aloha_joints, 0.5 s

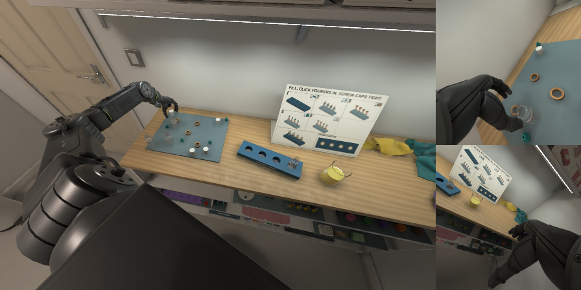R joints -65 60 93 126 91 -80 6, 309 -476 1174, 0 0 -100, 100 0 0, 81, tips 13 -10 103, 18 89 104, 3 90 105, -11 90 102, -24 88 86. L joints 23 73 -24 68 90 -49 -24, 505 580 969, 0 -1 -100, -100 6 -1, 50, tips 12 -8 105, 20 -70 105, 5 -71 105, -9 -34 55, -18 -32 50. Torso joints 809. Base. Head 32 52. Camera 115 41 1473, 52 33 -79, 53 -85 0
[0.397, 1.269, -0.420, 1.184, 1.571, -0.851, -0.416, 0.62, 0.012, -0.008, 0.105, 0.020, -0.070, 0.105, 0.005, -0.071, 0.105, -0.009, -0.034, 0.055, -0.018, -0.032, 0.050, -1.132, 1.039, 1.619, 2.201, 1.580, -1.405, 0.100, 1.00, 0.013, -0.010, 0.103, 0.018, 0.089, 0.104, 0.003, 0.090, 0.105, -0.011, 0.090, 0.102, -0.024, 0.088, 0.086, 0.809, 0.000, 0.000, 0.000, 0.563, 0.902]

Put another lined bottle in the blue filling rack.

[0.394, 1.260, -0.424, 1.176, 1.561, -0.841, -0.415, 0.62, 0.012, -0.007, 0.105, 0.020, -0.070, 0.105, 0.005, -0.070, 0.105, -0.009, -0.034, 0.054, -0.018, -0.032, 0.050, -1.132, 1.039, 1.619, 2.201, 1.580, -1.405, 0.100, 1.00, 0.013, -0.010, 0.103, 0.018, 0.089, 0.104, 0.003, 0.090, 0.105, -0.011, 0.090, 0.102, -0.024, 0.088, 0.086, 0.809, 0.000, 0.000, 0.000, 0.562, 0.901]
